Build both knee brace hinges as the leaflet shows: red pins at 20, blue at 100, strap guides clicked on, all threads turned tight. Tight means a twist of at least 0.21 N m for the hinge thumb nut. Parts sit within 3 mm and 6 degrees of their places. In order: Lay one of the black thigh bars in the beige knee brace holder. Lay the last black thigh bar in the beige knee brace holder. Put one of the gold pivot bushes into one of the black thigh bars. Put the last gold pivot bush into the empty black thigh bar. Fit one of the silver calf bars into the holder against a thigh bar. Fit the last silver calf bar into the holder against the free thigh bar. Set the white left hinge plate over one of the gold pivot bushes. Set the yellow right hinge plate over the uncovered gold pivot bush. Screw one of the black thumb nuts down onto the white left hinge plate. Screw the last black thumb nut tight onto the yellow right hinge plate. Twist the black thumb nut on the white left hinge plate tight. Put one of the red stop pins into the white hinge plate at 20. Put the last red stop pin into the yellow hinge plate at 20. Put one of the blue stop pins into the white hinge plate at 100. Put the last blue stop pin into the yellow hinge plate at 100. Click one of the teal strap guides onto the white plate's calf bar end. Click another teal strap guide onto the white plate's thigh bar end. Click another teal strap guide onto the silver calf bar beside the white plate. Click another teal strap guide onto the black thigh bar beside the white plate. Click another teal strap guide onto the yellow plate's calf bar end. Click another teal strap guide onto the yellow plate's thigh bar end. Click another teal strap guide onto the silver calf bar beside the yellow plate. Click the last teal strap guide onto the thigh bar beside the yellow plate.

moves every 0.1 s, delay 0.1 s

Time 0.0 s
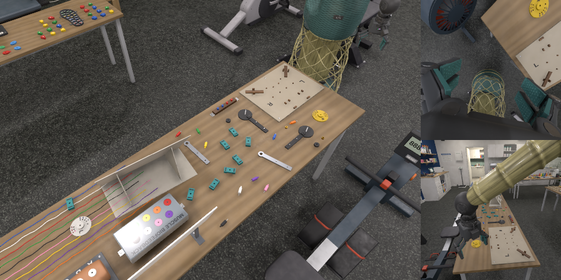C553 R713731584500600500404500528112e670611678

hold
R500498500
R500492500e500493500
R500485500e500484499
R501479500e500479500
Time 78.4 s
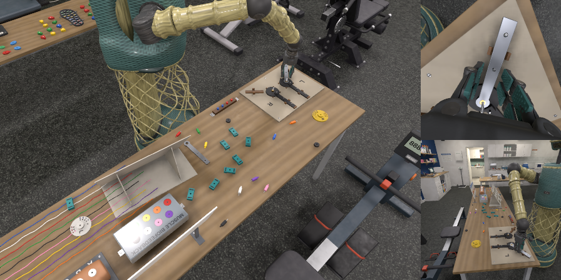C553 R622798610501600499599499484039e552659555

R499466500501499500492
R496466496501498500500e491478485
R492472488500496500500
R486483478500493501500
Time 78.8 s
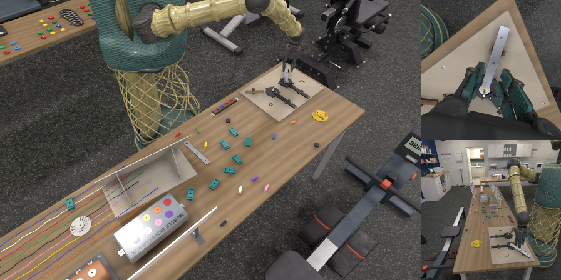C553 R622785609501600500599499486031e549650551

R480492469500489501500
R474498460500485500500
R469500454500483500500e484488454
R467499450500482501500
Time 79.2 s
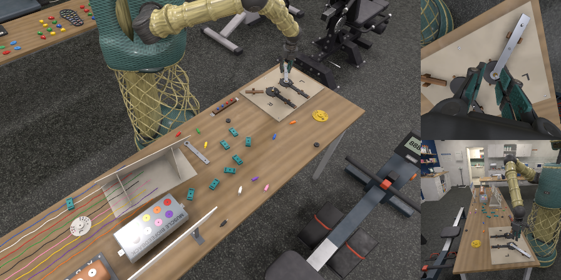C553 R613780597501600500600499502031e544643539

R467500450500481501500
R468500450500482500500
R468500452500483500500e475492454
R472499458499485501500e478497460
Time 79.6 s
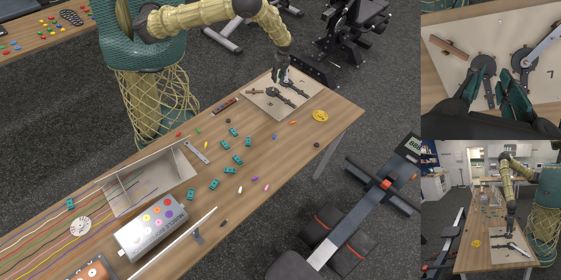C553 R598780575501600500596499530031e534638518

R478500466499488501500
R486500478500492501500
R492500488500495501500
R496500494
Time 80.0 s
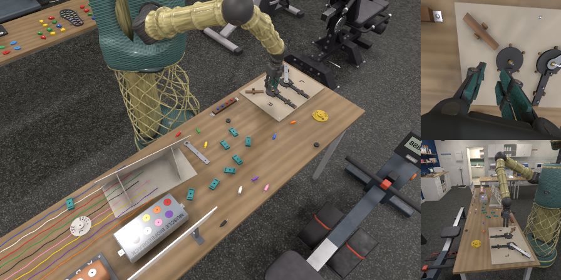C553 R588780560501600501588499547031e525636503

hold
R500500500499500500500
hold
hold
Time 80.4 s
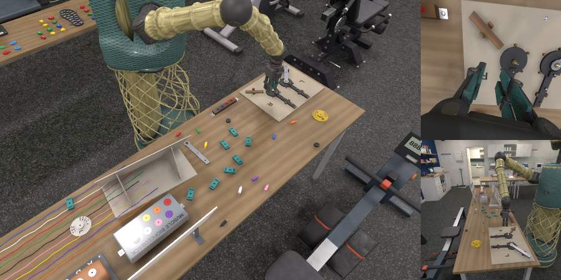C553 R587780558500600500587500549031e524636502

R500500501 B500500492
B500500478
R499500499 B500500463
R498499498 B500500449
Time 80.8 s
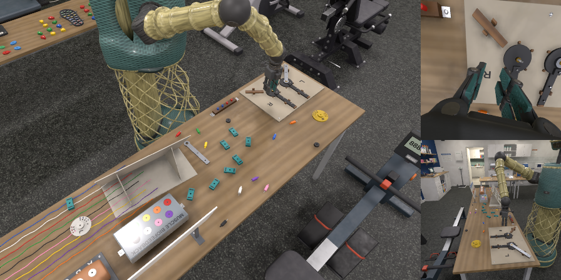C553 R585780554500600499589500546031e521636500

B500500439
R499499499 B500500433
B500500431
B500500433
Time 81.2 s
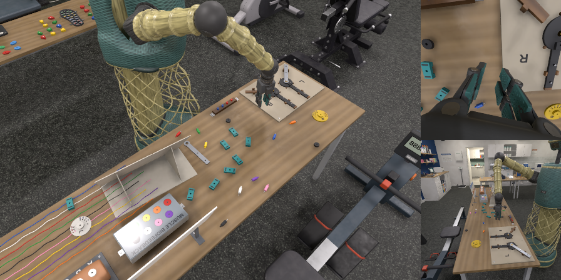C553 R569780525500600500596500530031e497636483

B500500438
B500500447
R501500501 B500500459
B500500473
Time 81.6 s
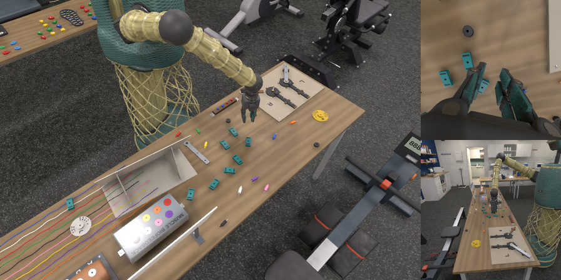C553 R548780498500600500599500511031e469636470

R502500502
R502500503
hold
hold
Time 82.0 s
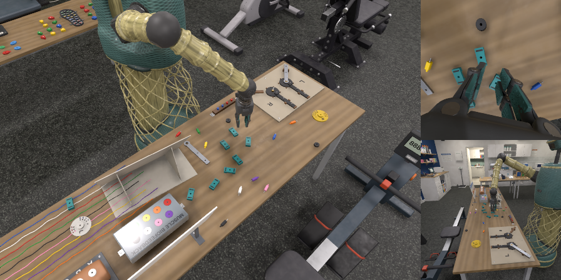C553 R542780492500600500600500506031e462636468

hold
R496500498500499500500
R492500495500497500500
R482499489500493500500
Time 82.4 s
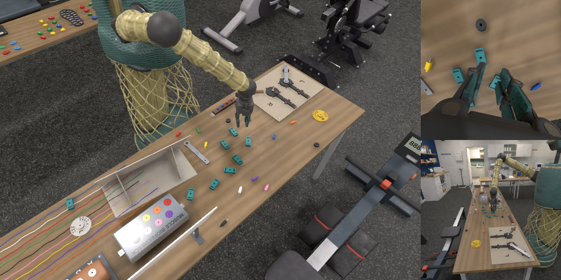C553 R542780492500600500600500507031e462636468

R471499483500489500500
R460499475500485500500e458501478
R452500470500483500500e448503475
R448500468500482500500e443503476
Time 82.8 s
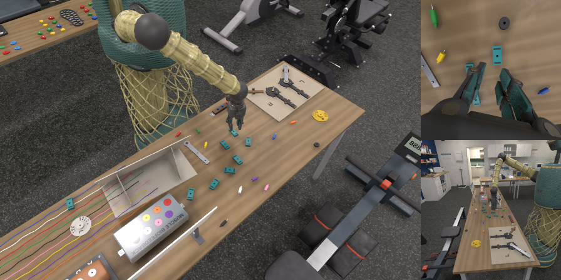C553 R530780485500600500597500523031e449635462

R447500468500481500500e440504479
R448500468500480501500e440505482
R450500469500481501500e440508485
R457502474500484501500e449508489
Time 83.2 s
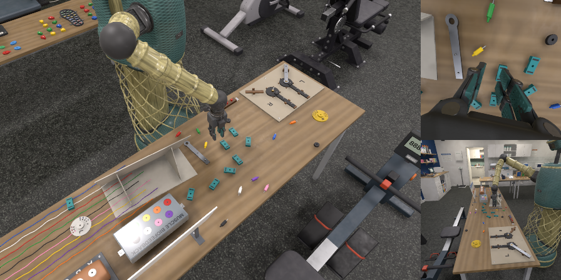C553 R506780471501600500587499550031e423637453

R465506479500488501500e461509492
R478515486499492501500e482510494
R488523492499495501500
R495523497
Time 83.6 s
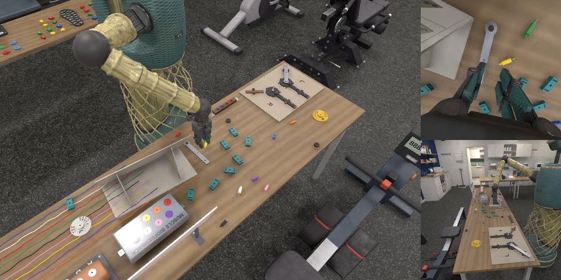C553 R490784462501600500575499566031e405642449

R499516499
R500507501
R501501501
R502499501
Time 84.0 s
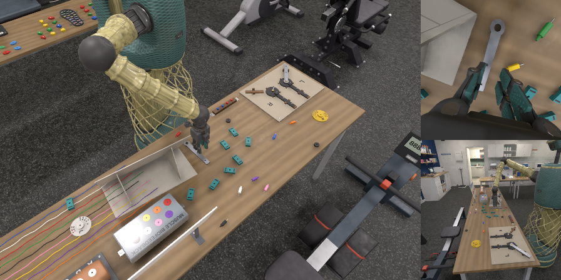C553 R489791461500600500574500567031e408645448

hold
hold
hold
hold
hold
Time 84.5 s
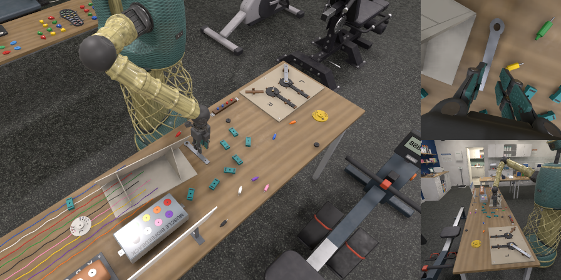C553 R489791461500600500574500567031e409645448

R495504502
R490508504
R485513506500499499500e493507497
R482516508e493509496
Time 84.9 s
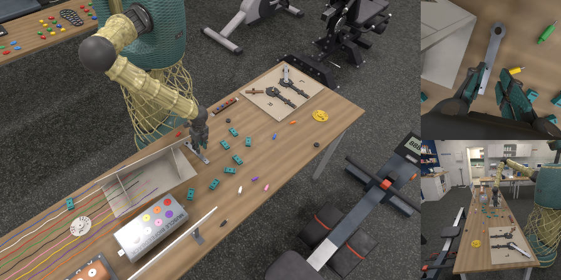C553 R487794462500600500574500567031e408645448

R486517506e497509496
R493515504
R497513502
R499510501
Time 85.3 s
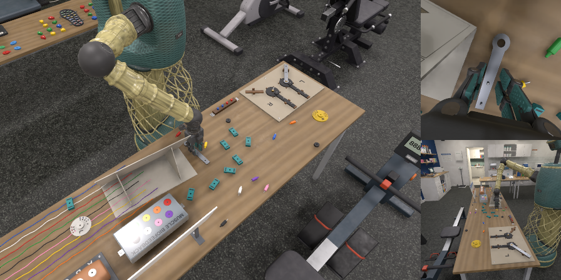C553 R482801464501600500574499568031e407649446

R499506500
hold
R501500501
R501499501500500500468
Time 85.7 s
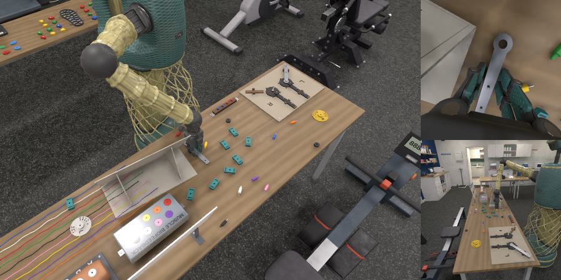C553 R481803464500600500574500568031e409651446

hold
hold
hold
R500500501
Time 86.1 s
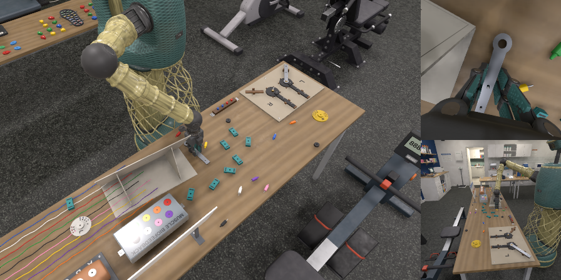C553 R481803464500600500574500568023e409651446

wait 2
R500494500
R501487500
R507481498499500500500e494491503
R513478496
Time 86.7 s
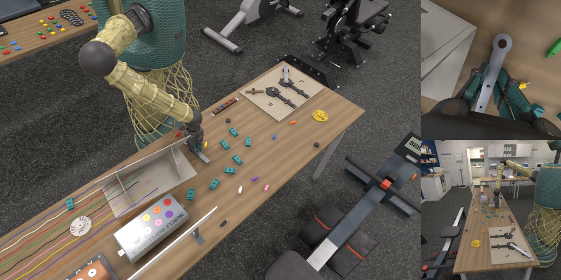C553 R482800464501600500574499568023e408649446

R517474495
R519470495500501500500
R514467498500502500500e493487505
R509469504500504500500e492487505
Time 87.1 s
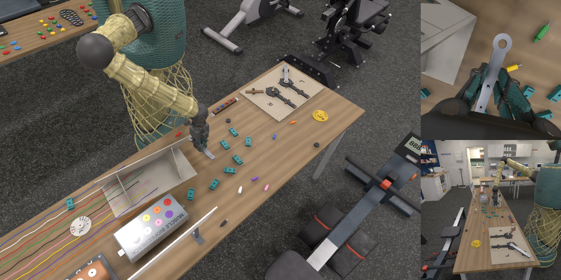C553 R489788462501600499574500567023e407643449

R511480514500508500500e506487506
R519491524500513500500e525488507
R528497535500520500500e542488510
R533499544500525500500e553487514
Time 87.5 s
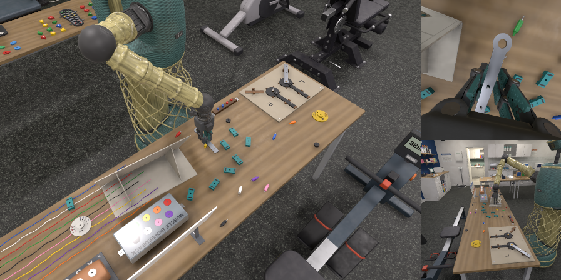C553 R496780469501600499584500554023e410638451

R535499548500527500500e558487519
R537499550501528499500e559488523
R539499551501529499500e559489526
R539499551500529500500e560491530
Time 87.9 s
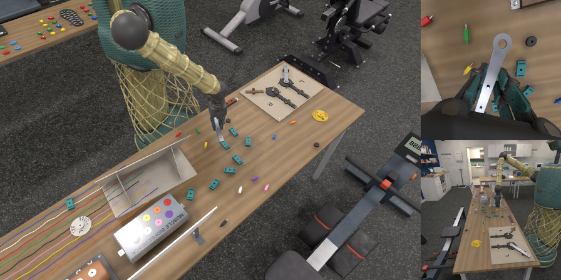C553 R512780490500600499599500515023e436632459

R540499551500530499500e558492534
R539499551501530499500e555493537
R538499551501529499500e552494539
R539499550500529499500e550495542
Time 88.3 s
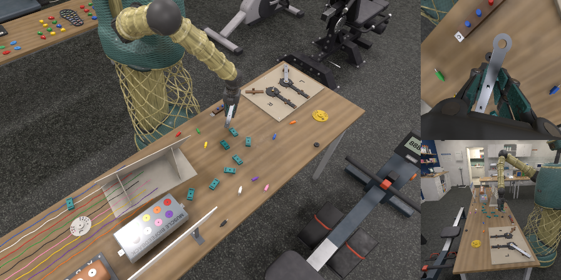C553 R530780512500600499595500470023e462628474

R539500550500529500500e547496544
R539499551501529499500e543497546
R538499551501529499500e540498547
R538499550500529499500e538500549
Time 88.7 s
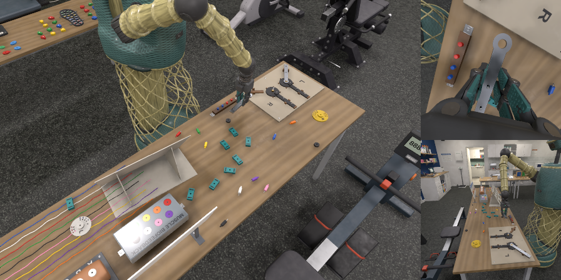C553 R547780534500600500573499432023e484626493

R539499550500530500500e535502550
R538499549500529500500e532503550
R538499549500528499500e528504549
R536499547500527499500e525506547
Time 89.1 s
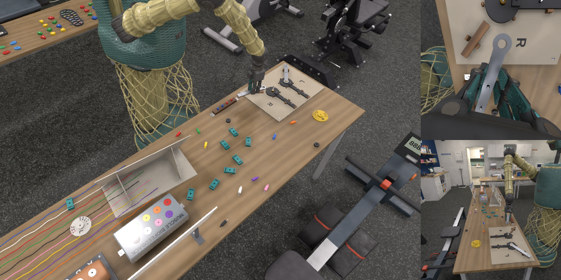C553 R565780556500600499537499407023e500627515

R531499540501524499500e520506541
R525500532501519499500e515506532
R516508520500512499500e512509522
R508515511500507499500
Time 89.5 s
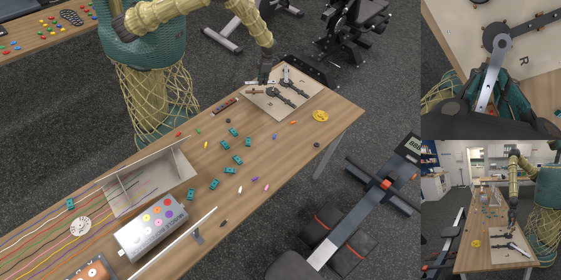C553 R578780572500600500504500400023e510630533

R503516504
R501514501
R500508499
R500502499
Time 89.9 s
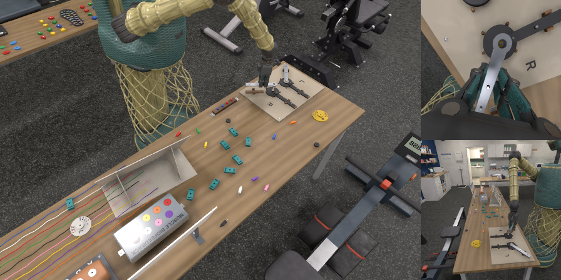C553 R579787574501600500500500400023e514635537

hold
hold
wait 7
R499499499
hold
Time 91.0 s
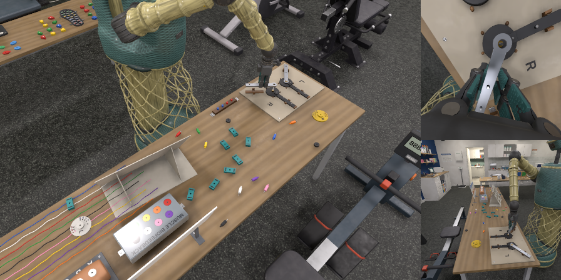C553 R579787574501600500501500400023e514635537

hold
hold
hold
R500500500
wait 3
R501504500500500501500
R502509500
